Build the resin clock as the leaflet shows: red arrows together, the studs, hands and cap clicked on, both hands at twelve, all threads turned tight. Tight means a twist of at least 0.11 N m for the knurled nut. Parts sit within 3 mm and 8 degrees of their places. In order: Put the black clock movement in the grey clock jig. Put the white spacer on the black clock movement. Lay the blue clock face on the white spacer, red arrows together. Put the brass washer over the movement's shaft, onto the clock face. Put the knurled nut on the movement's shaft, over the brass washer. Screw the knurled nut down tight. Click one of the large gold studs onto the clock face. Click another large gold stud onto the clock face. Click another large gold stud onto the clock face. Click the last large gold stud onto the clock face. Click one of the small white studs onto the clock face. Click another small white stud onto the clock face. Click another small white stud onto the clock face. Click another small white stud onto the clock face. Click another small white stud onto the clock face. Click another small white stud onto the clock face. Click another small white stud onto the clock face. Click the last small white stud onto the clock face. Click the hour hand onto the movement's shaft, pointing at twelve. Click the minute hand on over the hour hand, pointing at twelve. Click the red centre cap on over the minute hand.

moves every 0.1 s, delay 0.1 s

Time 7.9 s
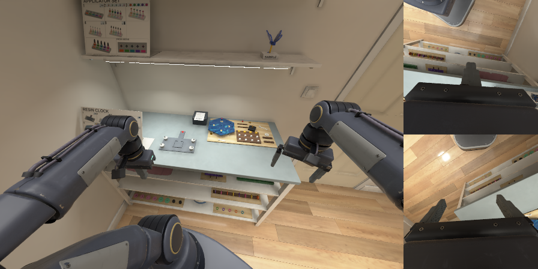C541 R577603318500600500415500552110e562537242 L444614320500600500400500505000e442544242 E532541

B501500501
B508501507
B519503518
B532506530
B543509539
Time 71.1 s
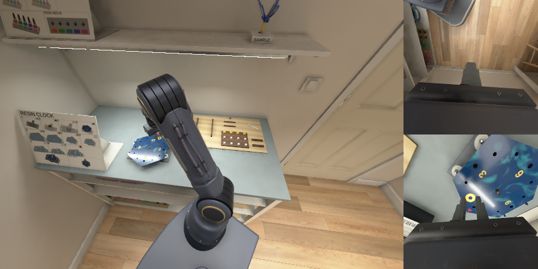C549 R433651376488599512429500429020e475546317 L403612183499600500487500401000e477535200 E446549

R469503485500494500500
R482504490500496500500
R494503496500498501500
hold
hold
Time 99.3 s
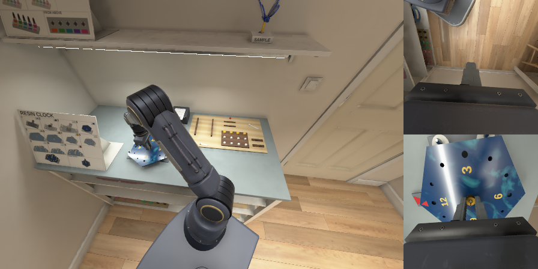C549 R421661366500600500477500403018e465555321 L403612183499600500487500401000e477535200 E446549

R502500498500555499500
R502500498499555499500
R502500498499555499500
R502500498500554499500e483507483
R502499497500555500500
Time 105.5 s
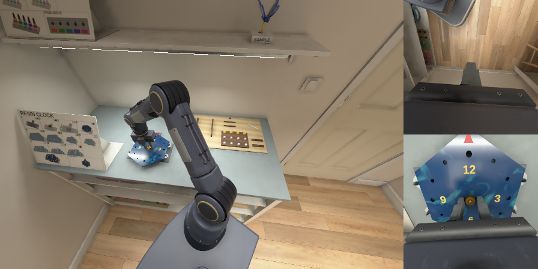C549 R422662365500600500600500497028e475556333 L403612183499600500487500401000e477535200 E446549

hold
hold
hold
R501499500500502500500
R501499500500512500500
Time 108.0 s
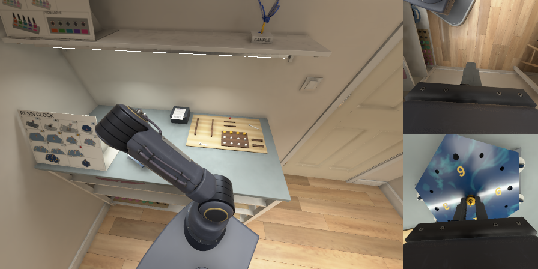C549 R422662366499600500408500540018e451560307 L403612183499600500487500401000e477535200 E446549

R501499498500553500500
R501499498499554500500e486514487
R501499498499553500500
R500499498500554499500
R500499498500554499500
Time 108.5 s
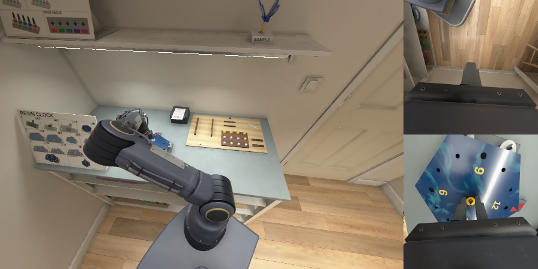C549 R422661366500600500485500599018e444566300 L403612183499600500487500401000e477535200 E446549

R500499499500554500500
R501499499500552500500e489515490
R501499499500543500500
R501499499500531500500
R501499499500517500500
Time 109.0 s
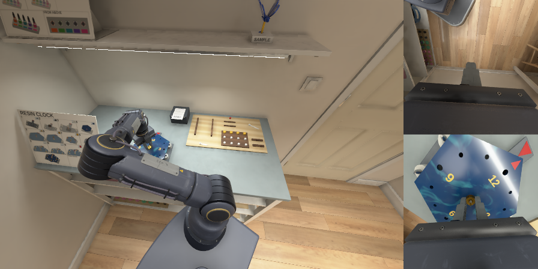C549 R422661365500600500571501571018e438573295 L403612183499600500487500401000e477535200 E446549

hold
hold
R501499500500500500510
hold
hold
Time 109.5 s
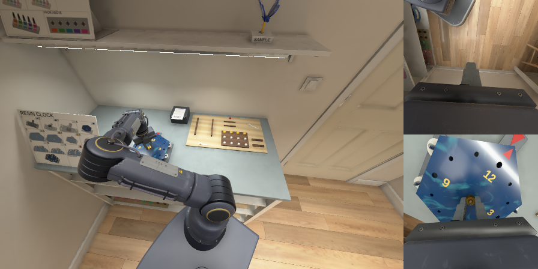C549 R422661365499600500581501559018e438574294 L403612183499600500487500401000e477535200 E446549

hold
R501499499500498500500
R501499499500489500500
R501499500500477500500
R501500500500463500500
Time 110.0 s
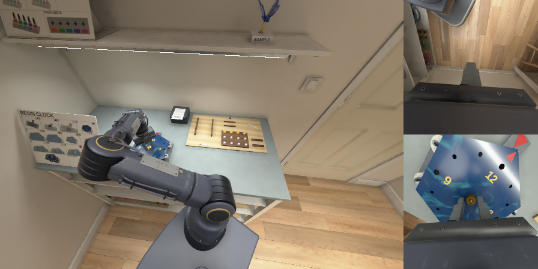C549 R422661365500600499573501568028e438573295 L403612183499600500487500401000e477535200 E446549

R501500500500452500500e507490506
R501499500501447500500
R501499500500445500500
R501499500500446500500
R501499500500446501500e511488511
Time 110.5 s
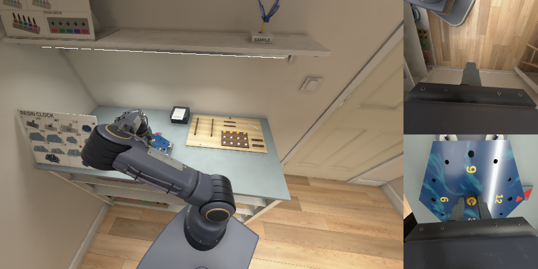C549 R422661366500600500481500598028e444566300 L403612183499600501487500401000e477535200 E446549

R501499499500447501500
R501500500500446500500
R501500500500447500500
R501499500500447500500
R501499499500446500500
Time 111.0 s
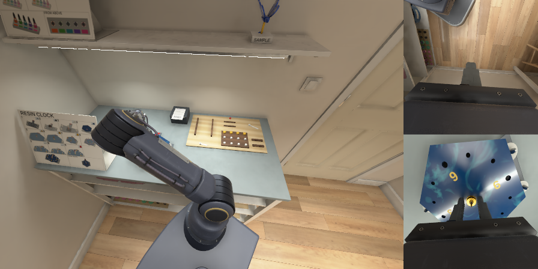C549 R422662366500600500412500548028e449561305 L403612183499600501487500401000e477535200 E446549

R501499499500445500500e512493512
R501499500500446500500
R501499500500447500500
R500499500500447500500
R501500499500446500500
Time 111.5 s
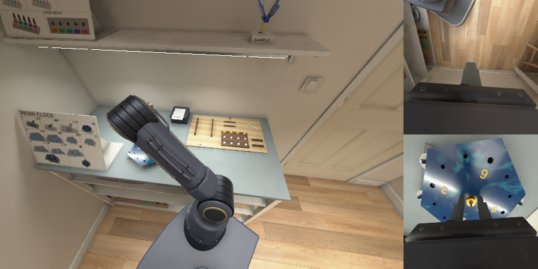C549 R422662366500600500412500452028e457557313 L403612183499600501487500401000e477535200 E446549

R501500499500446500500
R501499500500445500500e513497513
R501499500500446500500
R500499499499447500500
R501499499499446500500
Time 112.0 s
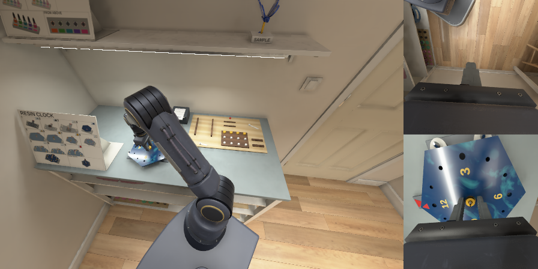C549 R422662365500600500494500400028e464555320 L403612183499600501487500401000e477535200 E446549

R501499500500447501500
R501500499500446501500e510500511
R501500499500446500500
R501500499500446500500
R500499500500448501500
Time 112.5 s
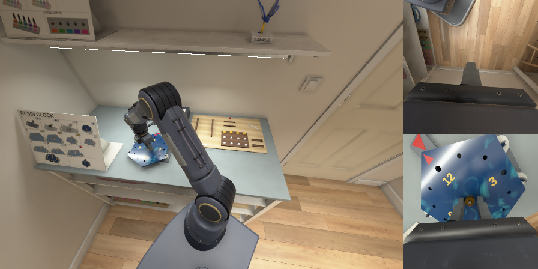C549 R422662365500600500581499441028e470555328 L403612183499600500487500401000e477535200 E446549

R500499500500457501500
R501499500500470500500
R501499499500484500500
hold
hold
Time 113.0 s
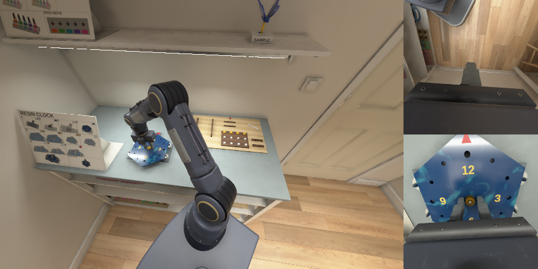C549 R422662365500600499600500495028e475556333 L403612183499600500487500401000e477535200 E446549

R501499499500500500472
hold
hold
R500500500
hold
hold
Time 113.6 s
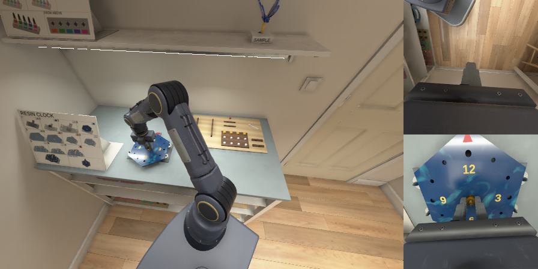C549 R421662365500600499600500495018e475556333 L403612183499600500487500401000e477535200 E446549

R501500500500502500500
R501500500500511500500
R501500500501523500500
R502500500501537500500
R502500500500548500500e489498487
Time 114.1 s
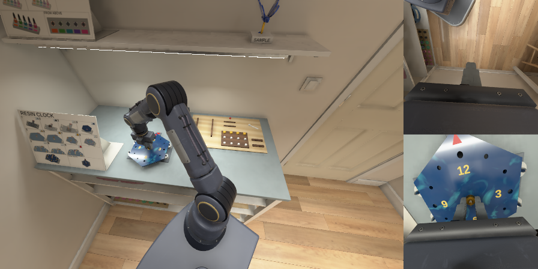C549 R421662365500600500596500472018e474556332 L403612183499600500487500401000e477535200 E446549

R502500500500552500500
R502500499500552499500
R502500499500553499500
R503500499500553499500
R503500499500553499500
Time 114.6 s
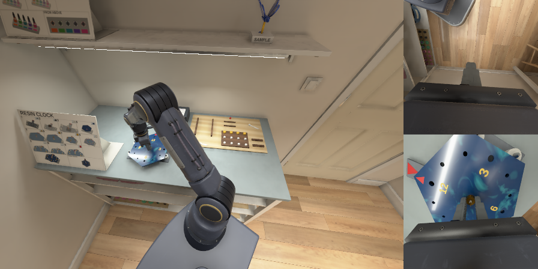C549 R421662366499600500531500405018e468555325 L403612183499600500487500401000e477535200 E446549

R503500499499553499500e484502485
R503500498499554499500
R503500498499553499500
R503501498499552499500
R503501497499554499500
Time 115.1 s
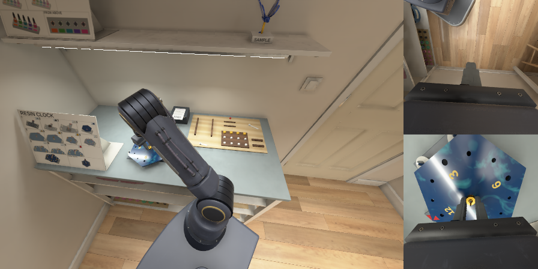C549 R421662366499600500439499421018e462555317 L403612183499600500487500401000e477535200 E446549

R503501497499554499500
R502500497499553499500e483508483
R502500497499554499500
R502500497500554499500
R502500497500554499500
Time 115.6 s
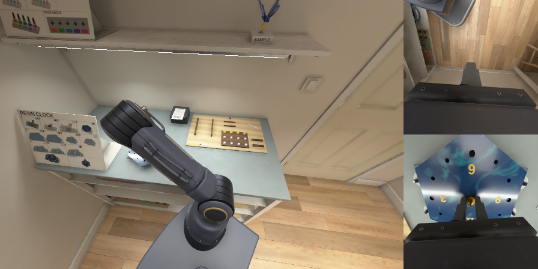C549 R422662366500600500400500508018e454558310 L403612183499600500487500401000e477535200 E446549

R501501497499552500500
R501501497499553500500
R501501497499555500500e484513485
R500501497500554500500
R500501497500553499500
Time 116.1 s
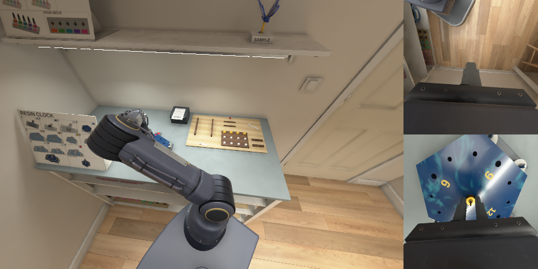C549 R422662366500600500452500588018e447564303 L403612183499600500487500401000e477535200 E446549

R500501498499553500500
R501501498499553500500
R501500498500544500500e489513491
R501500498500532500500
R501500499500516500500
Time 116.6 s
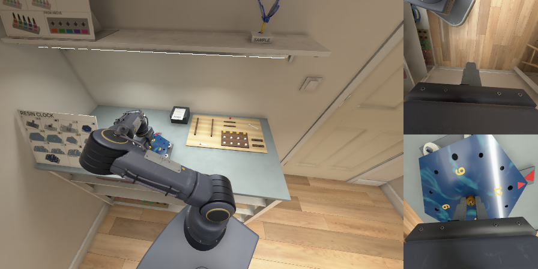C549 R422662366500600500536500593018e441570297 L403612183499600500487500401000e477535200 E446549

hold
hold
R500500499500508500500
R500500499500515500500
R501500498499523500500
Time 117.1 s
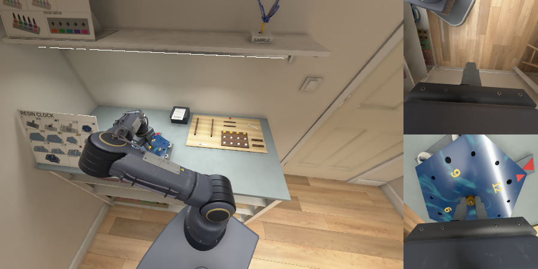C549 R422662366500600500550500587018e440572296 L403612183499600500487500401000e477535200 E446549

R501500498499528500500
R500500499500526500500
R500500499500519500500e495508496
R501500499500510500500
hold
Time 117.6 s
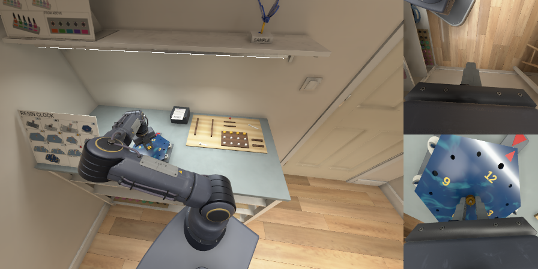C549 R422662365500600500580500560019e437575295 L403612183499600500487500401000e477535200 E446549

hold
R501500500500500500511
hold
hold
hold
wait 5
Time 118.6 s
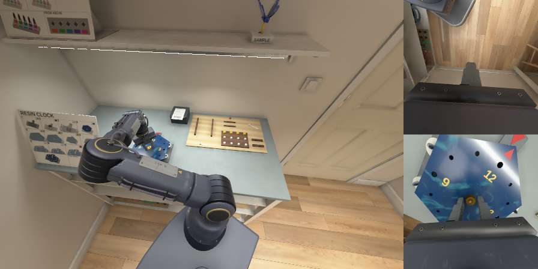C549 R422662366500600500581500559030e437575294 L403612183499600500487500401000e477535200 E446549

hold
R501498499
R500493499
R501486500
R506478501500498500500
R514473502500495500503
R527480505500490500500
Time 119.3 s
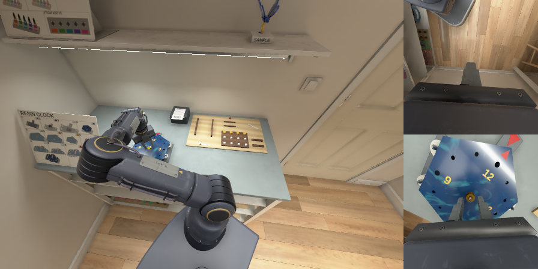C549 R423657366500600500580500560030e439572294 L403612183499600500487500401000e477535200 E446549

R538490508500486500500
R546497511500483500500
R549500511500481500500e516485515
R551502511500480500500e517485517
R549501510500481500500e519485519
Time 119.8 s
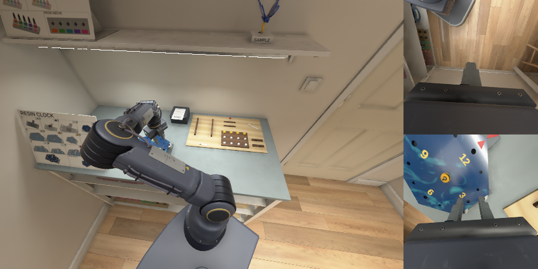C549 R442652370500600500561500579033e447562298 L403612183499600500487500401000e477535200 E446549

R550501510500481500500e521484521
R550501511500481500500
R549501511500481500500
R550501510500480500500
R550501510500480500500
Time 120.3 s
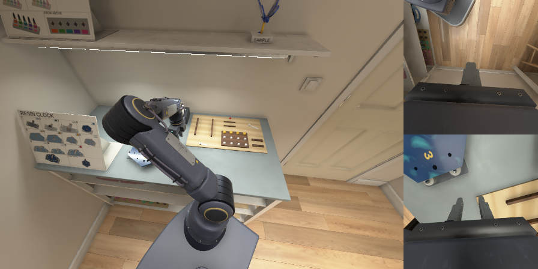C549 R468653376499600500530501595033e459554310 L403612183499600500487500401000e477535200 E446549

R550501510500481499500
R549501510501481499500
R549501510501481500500
R550501510500481500500
R550501511500481500500
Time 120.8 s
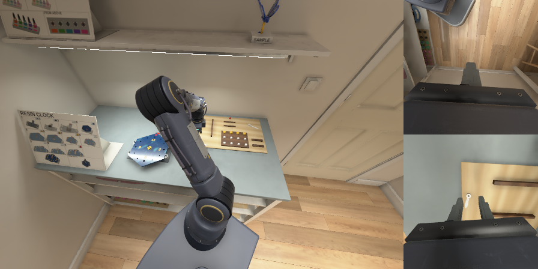C549 R495654382500600500494500600033e475549322 L403612183499600501487500401000e477535200 E446549

R550501511500480500500
R550501510500480500500
R549501510500481500500e527505518
R548501510501481500500e525507518
R548501510501481500500
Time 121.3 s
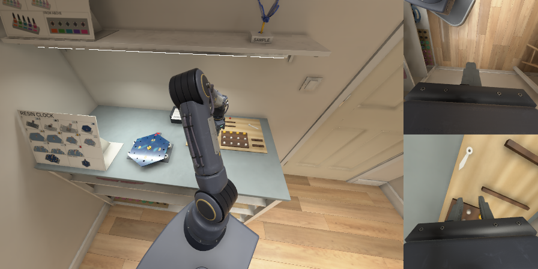C549 R521655388500600499459500591033e492549333 L403612183499600501487500401000e477535200 E446549

R550501510500481500500
R551501510500481500500
R548501510500481500500
R549501510501481500500
R548501510501481500500
